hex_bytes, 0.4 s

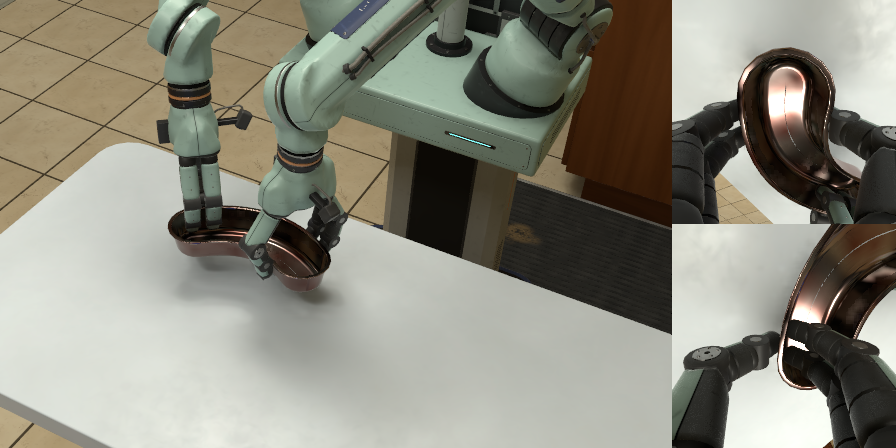R -160 950 1118, 6 97 -24, 24 -25 -94, 0, tips 0 -13 176, 15 10 178, -15 10 178. L -24 949 1042, -5 100 7, -77 0 -63, 65, tips 0 46 176, 15 -41 178, -15 -42 178. Camera 1027, 3 65 76, 100 -4 0

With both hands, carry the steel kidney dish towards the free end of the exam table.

51354677B8008007FFFF280080080080080080080080080044F97E87E8008007FFAB9800800800800800800800800800
